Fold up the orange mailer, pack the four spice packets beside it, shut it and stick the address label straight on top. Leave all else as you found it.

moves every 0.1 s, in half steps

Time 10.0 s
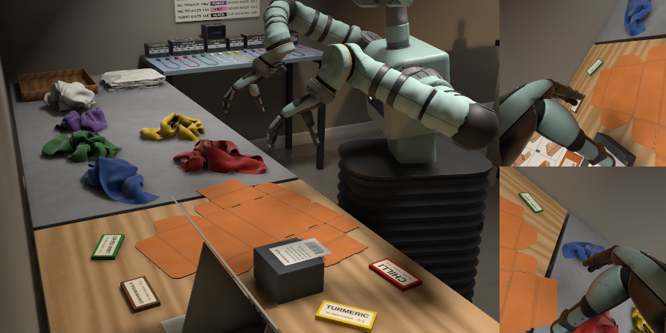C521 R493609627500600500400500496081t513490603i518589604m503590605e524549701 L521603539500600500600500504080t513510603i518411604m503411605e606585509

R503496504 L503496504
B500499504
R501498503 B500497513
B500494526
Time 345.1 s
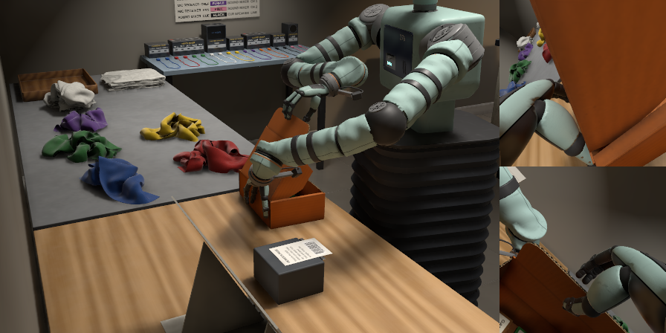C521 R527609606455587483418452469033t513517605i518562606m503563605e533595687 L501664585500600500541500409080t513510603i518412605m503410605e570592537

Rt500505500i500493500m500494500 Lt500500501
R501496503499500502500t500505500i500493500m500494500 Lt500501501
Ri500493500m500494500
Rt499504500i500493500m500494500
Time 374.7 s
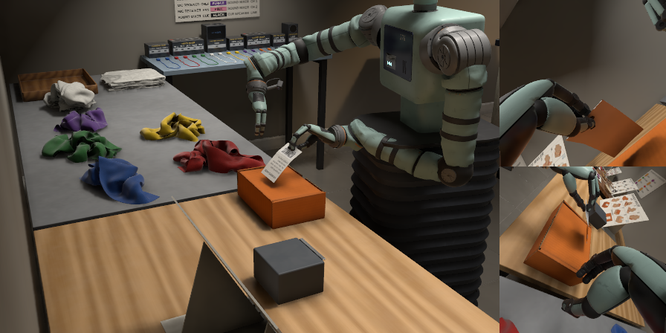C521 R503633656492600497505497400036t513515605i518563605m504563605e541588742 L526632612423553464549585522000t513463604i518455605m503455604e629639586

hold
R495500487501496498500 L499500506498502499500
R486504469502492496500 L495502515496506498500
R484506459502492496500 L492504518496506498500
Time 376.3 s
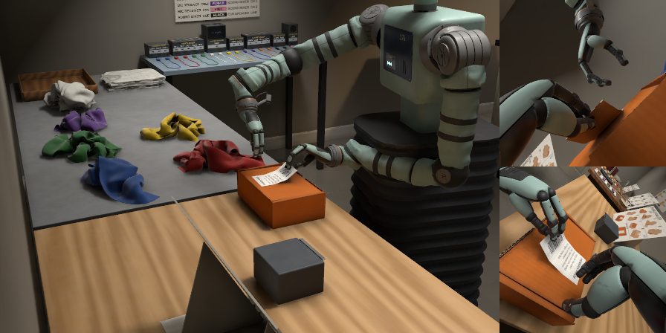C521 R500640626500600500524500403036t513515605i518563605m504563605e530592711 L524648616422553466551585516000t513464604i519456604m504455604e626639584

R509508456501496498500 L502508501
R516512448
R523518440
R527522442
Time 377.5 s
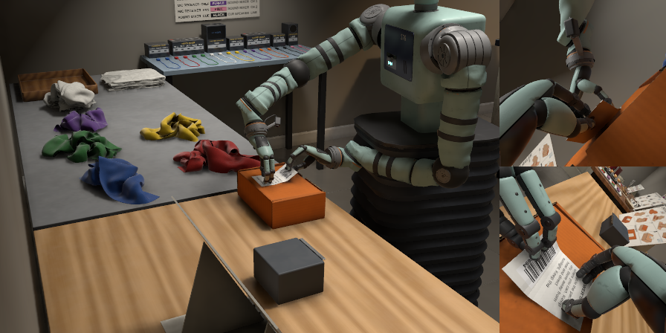C521 R507651608500600500526500403036t513514605i518562605m504563604e533598693 L524649616422553466551585516000t513464604i519456605m504456604e625639584

Ri500502501
Rm500502501 L500498500
hold
Rm500502501
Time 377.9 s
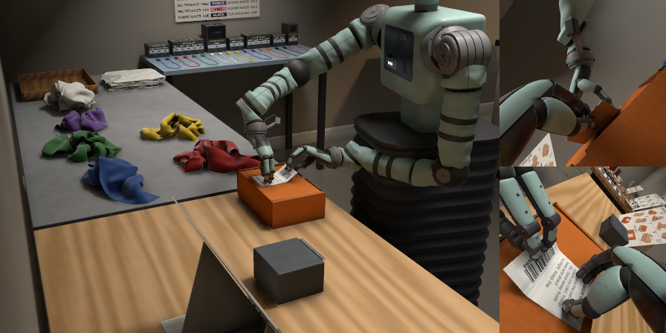C521 R507651608500600499526500403035t513515605i518562605m504563605e533598693 L524649616422553466551584516000t513464604i519456605m504456604e625639584

Ri500503500
hold
Rt499501500m500503501 L499498502
hold
Rm500503502
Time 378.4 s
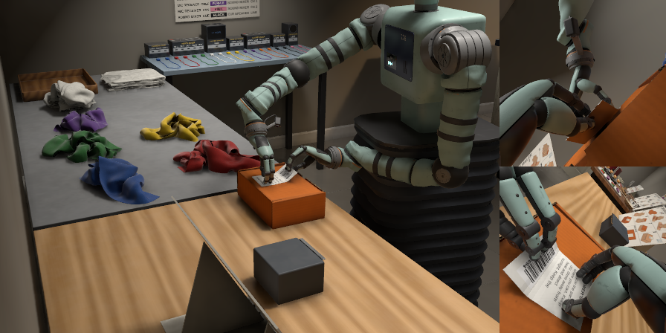C521 R507651608500600500526500403036t513515604i518563605m504563605e533598693 L524649616422553466551584516000t513464604i519456605m504456604e625639584

Lt501491496i499507497m500503498
R500510500 L500496500t500498499i500502499m500501499
Rt499502500 Lt500501500i500499500m500499500
Rm499504502 Lt500501500i500498500m500498500
Lt500502500i500498500m500498500
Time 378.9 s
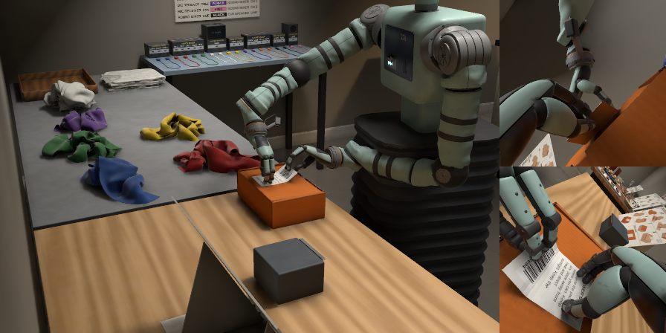C521 R507651608500600500526500403036t513514605i518564605m504562605e533598693 L524649616422553466551585516000t513466605i519454605m503454604e625639584

Rm499505502 Lt500502500i500497500m500497500
Lt500509500i500493501m500493501
Rt499503500 Lt500510500
Lt500510499i499496500
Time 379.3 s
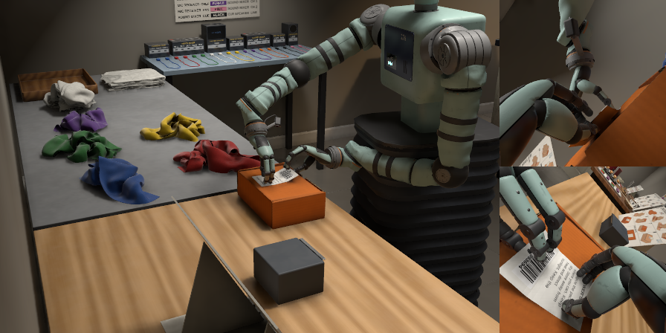C521 R507651608500600500526500403036t513514605i518564605m503563605e533598693 L524649616422553466551585516014t513474605i519448605m503448605e625639584

Rm500506502 Lt500507499
hold
hold
Rm499506502 L505498503
Rt499503499i500500501 L514496504t499501500
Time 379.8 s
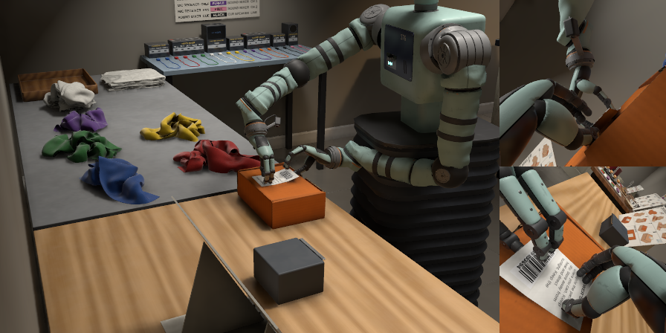C521 R507651608500600500526500403036t513515605i518565605m504563605e533598693 L524649616422553466551585516018t513478604i518447605m503447605e625639584

L524494509
Rm499506502 L539492516t499500500
Rt500499500 L546492519t500499501
R501510503i500500499m500506502 L546490519t500497501e527498504
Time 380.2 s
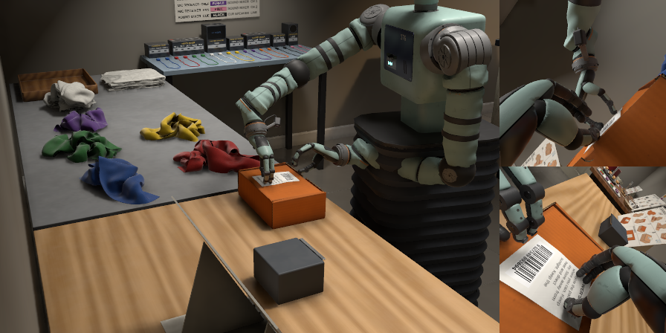C521 R507651608500600499525499403034t512517604i518564606m503564605e533598693 L531648619422553467551584516018t512478604i518447605m503447605e631639586

R501508503t501498501 L545488512e520498490
R502502501 L540486490e519496469
R502494501 L536486466e525494456
R502484501t500499500 L530488441e538490451
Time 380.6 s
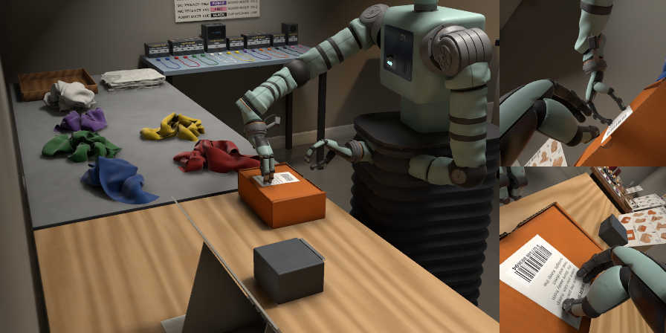C521 R507651608500600499526499403037t513515605i518564605m503566606e533598693 L540646617422554467551584516015t513475605i518447605m503447605e636638580

R504478502m500503501 L526490426e541488446
R511476505m500497499 L517492422e528484440
R523478508m500495498 L509496425e513482438
R533480515 L507498424e510480436
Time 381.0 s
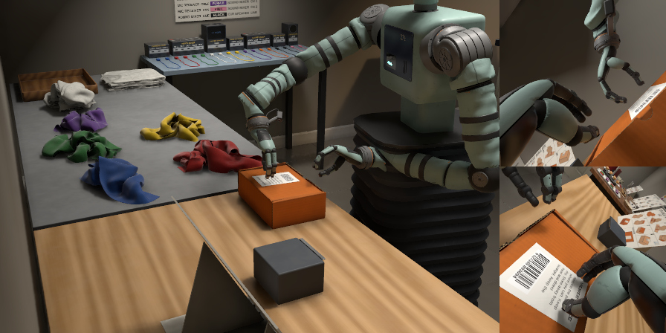C521 R508647609500600500525500403038t513515605i518564605m503567607e532596696 L543645603422554467551584516015t513475605i518447605m503447605e643635566

R540486519 L505498423e508478435
R540490519 L503498422e505474436
R538494518 L501496421e505470438
R537500515 L500496419e501466436
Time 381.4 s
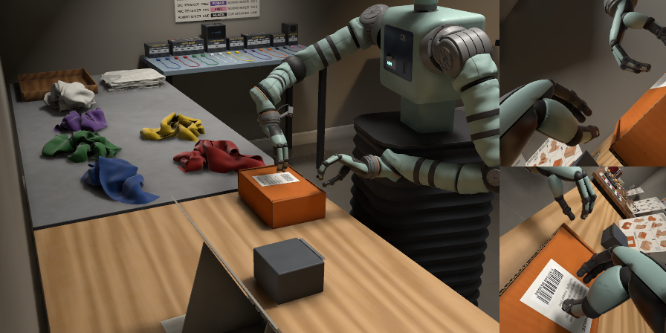C521 R516645612499600500525500403036t513515605i518564605m503564605e532597703 L544645585422553467551584516015t513475605i518447605m503447605e645629551

R533504513 L498498424
R525506512 L498498444
R515512509 L498498466
R506524505 L500498487
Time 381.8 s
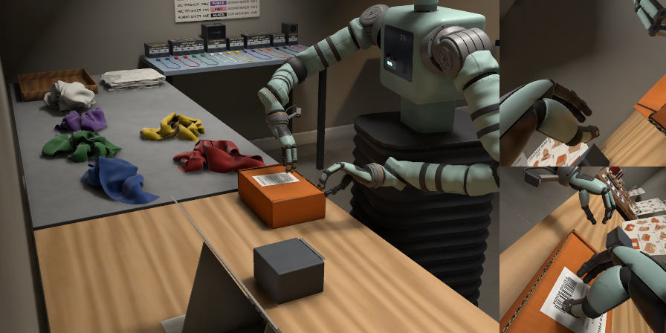C521 R522646615500600500525500403036t513515605i518564605m503564605e533599707 L543645570422553467551584516015t513475605i518447605m503447605e644622541

R504530502
R502524501
R501514503
R501506503
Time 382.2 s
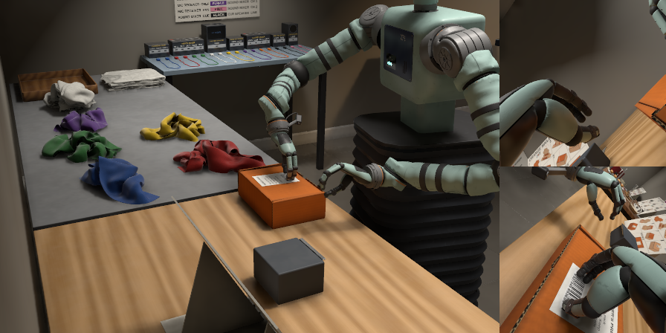C521 R523652615500600500526500403036t513515604i518564605m503564605e535601706 L543645569422553467551584516015t513475605i518447605m503447605e644622541

hold
hold
Rm501500501
hold
hold
L501496503
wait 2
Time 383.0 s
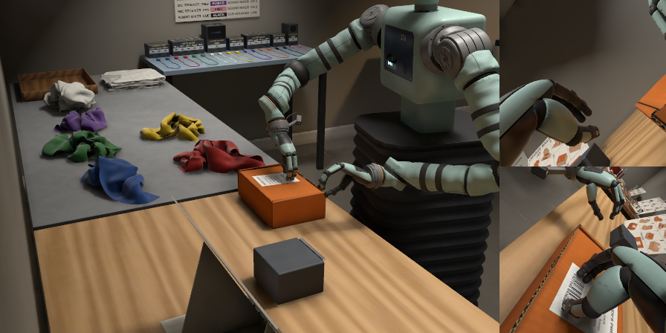C521 R523652615500600500525500403036t513515604i518564605m504564605e535601706 L543645569422553466551584516015t513475605i518447605m503447605e644623541

R501484503t499498500i500502500m500502501 Lt500501500i500498501m500498501
R500464504t499492500i500507500m500508501 Lt500507500i500493501m500493501
R498452508t500493500 L503494499t500512500i500487500m500487500
R497454516m500504500 L506492496t500515500i500485500m500485500
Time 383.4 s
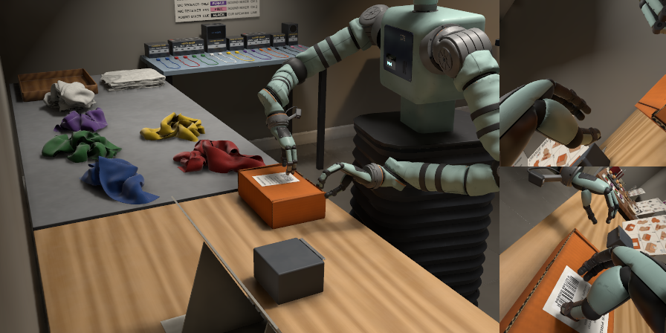C521 R522646616500600500525500403047t512509605i518569605m504570606e533598707 L543645569422553467551584516028t512481605i518440606m503440606e644622541

R491458533 L508490493
R481460551 L509488486
R472464569 L512486479
R465466585 L514482474
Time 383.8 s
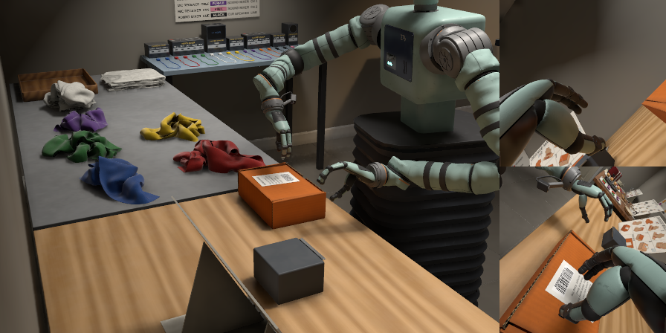C521 R518638626500600500525500403050t513508604i518571605m504571606e532593717 L545643566422553467551584516049t512491605i518430606m503430606e646619538

R459470602 L515478467
R453472615 L518476462
R448476630 L519474458
R447478632 L519472458
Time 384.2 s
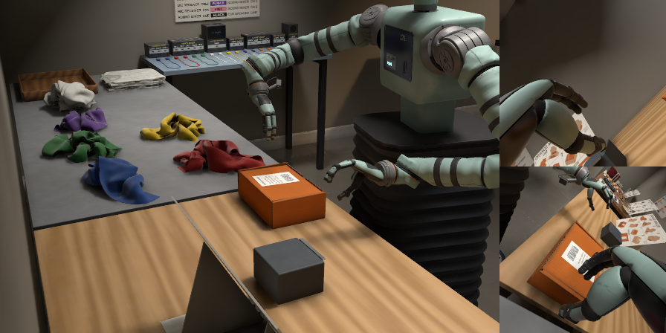C521 R508632651500600500525500403050t513508604i518571605m504571606e536587735 L548638557422554467551584516049t512492605i518430606m503430606e650611531

R467486586 L514482474
R488494530
L501498498
hold
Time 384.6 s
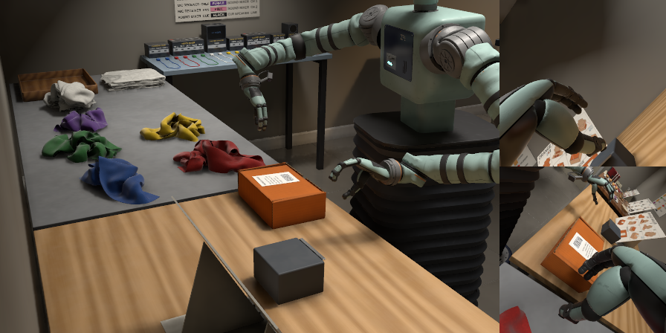C521 R503630662500600500526500403050t513508604i518571605m504571606e539584741 L550636554422553467551584516049t512492605i518430606m503430606e651607528

hold
hold
R503498504 L504498502
L504498500
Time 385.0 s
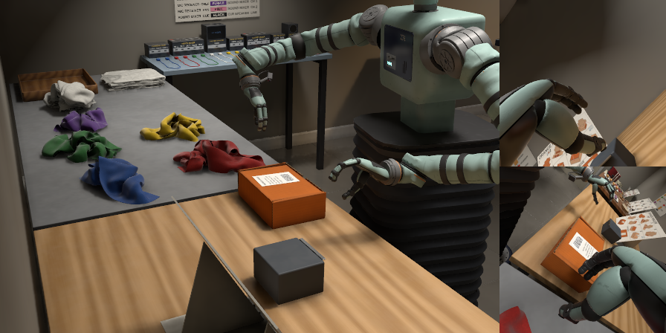C521 R503630662500600500526500403050t513508604i518571605m504571606e539584741 L550636554422553466551584516049t512492605i518430606m503430606e651607528

hold
R502498501
hold
hold
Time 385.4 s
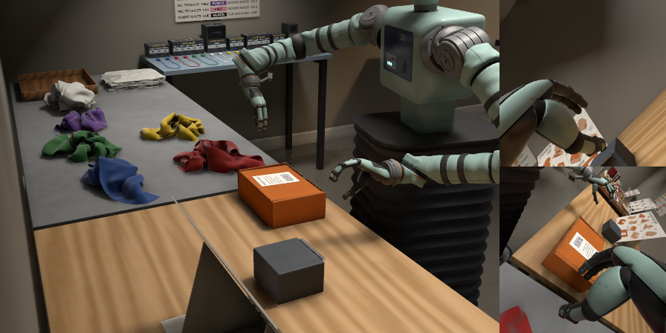C521 R503631662500600500525500403050t513508604i518571605m504571606e539584741 L550636554422553466551584516049t512492605i518430606m503430606e651607528

hold
hold
hold
hold
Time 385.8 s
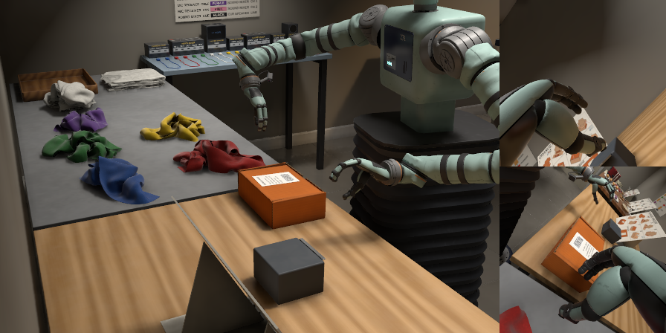C521 R503631662500600500526500403050t513508604i518571605m504571606e539584741 L550636554422553466551584516049t512492605i518430606m503430606e651607528

done
